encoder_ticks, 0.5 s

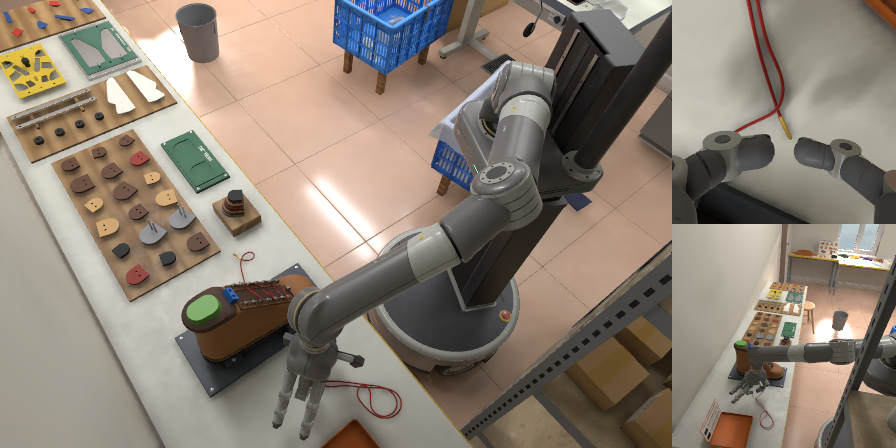R joints -62 77 -53 63 -97 -74 150, 630 441 47, 4 6 -100, 51 86 7, 14, tips 0 -19 158, 30 125 157, 0 18 160, -30 122 159. Torso joints 866. Base. Camera 701 771 1128, -16 -55 -82, -98 21 5
1340,2921,1441,2766,949,1206,3758,14,0,-19,158,30,125,157,0,18,160,-30,122,159,866,0,0,2048

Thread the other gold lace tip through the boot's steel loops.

1360,2953,1455,2727,949,1209,3678,10,0,-18,158,30,125,158,0,17,160,-30,125,156,866,0,0,2048
